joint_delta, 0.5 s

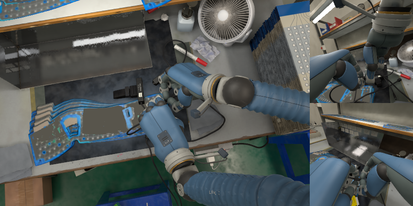R joints 97 -18 83 47 87 52 -118, 724 404 109, -20 35 -92, 95 28 -10, 0, tips 26 62 177, 34 86 179, 11 72 101, -19 69 90. L joints 138 -10 -23 131 -6 58 45, 705 430 122, 57 -5 -82, -74 -47 -49, 0, tips 24 -59 198, 29 -93 201, 11 -72 102, -18 -69 90. Torso joints 97. Camera 495 495 1066, 23 -4 -97, -18 -98 0

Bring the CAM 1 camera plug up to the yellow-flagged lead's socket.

R500501500500500500500501t505513494i502485490m500500499r500501498 L500500500501501499500513t501510500i499489499m500500507r500504510
